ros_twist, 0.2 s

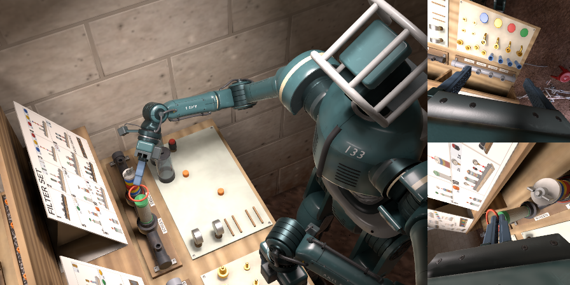R 542 -347 229, 61 52 -60, -26 -59 -77, 4. L 406 199 413, 0 0 -100, 0 100 0, 110. Base. Camera 721 586 1530, -27 -57 -78, -88 48 -5

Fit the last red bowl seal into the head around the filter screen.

right_twist: {linear: {x: 0.000, y: 0.000, z: 0.000}, angular: {x: 0.00, y: 0.01, z: -0.02}}
right_gripper: {position: 0.006}
left_twist: {linear: {x: 0.000, y: 0.000, z: 0.000}, angular: {x: 0.00, y: 0.00, z: 0.00}}
left_gripper: {position: 0.110}
cmd_vel: {linear: {x: 0.000, y: 0.000}, angular: {z: 0.00}}
